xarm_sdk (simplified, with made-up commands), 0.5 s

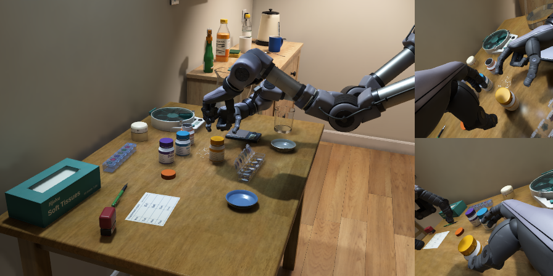R 709 74 93, 7 90 -43, 100 -8 0, 74, tips 15 2 124, 25 91 126, 5 91 125, -11 40 66, -27 37 59. L 703 166 149, 0 1 -100, -87 50 0, 57, tips 16 -11 124, 24 -82 125, 5 -83 125, -11 -40 66, -27 -38 59. Base. Camera 458 1448 640, 20 -90 -39, -97 -23 3
right.set_servo_cartesian([709.4, 73.7, 92.8, 179.6, -64.7, 85.9])
right.set_gripper_position(654)
right.move_thumb(15.3, 2.3, 124.1)
right.move_index(24.5, 91.0, 125.6)
right.move_middle(5.0, 91.3, 125.3)
right.move_ring(-11.3, 40.2, 65.7)
right.move_little(-27.0, 37.2, 59.3)
left.set_servo_cartesian([703.2, 166.5, 149.0, 179.8, 0.3, -119.8])
left.set_gripper_position(501)
left.move_thumb(15.6, -10.9, 124.0)
left.move_index(23.7, -82.1, 125.0)
left.move_middle(5.0, -82.9, 125.3)
left.move_ring(-11.3, -40.1, 65.7)
left.move_little(-27.1, -37.8, 59.3)
base.move(0.0, 0.0, 0.0)

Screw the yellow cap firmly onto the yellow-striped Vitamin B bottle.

right.set_servo_cartesian([706.5, 41.3, 134.8, 180.2, -64.9, 85.3])
right.set_gripper_position(652)
right.move_thumb(15.4, 2.2, 124.1)
right.move_index(24.3, 90.9, 125.7)
right.move_middle(5.0, 90.7, 125.3)
right.move_ring(-11.4, 40.2, 65.8)
right.move_little(-27.4, 37.3, 58.7)
left.set_servo_cartesian([693.0, 201.8, 180.1, 179.7, 0.2, -119.9])
left.set_gripper_position(506)
left.move_thumb(15.5, -10.3, 123.9)
left.move_index(24.0, -82.2, 125.0)
left.move_middle(5.0, -82.8, 125.4)
left.move_ring(-11.3, -40.1, 66.1)
left.move_little(-27.4, -37.8, 59.4)
base.move(0.1, 0.2, 0.0)
